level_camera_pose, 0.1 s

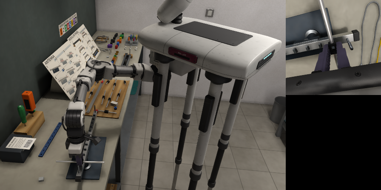R -232 790 720, 0 100 -1, 1 -1 -100, 15. Base. Camera 917, 2 53 85, 100 -4 0
R442698430500600499501499400015 B500500500

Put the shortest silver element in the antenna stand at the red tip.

R442699430500600499501499400000
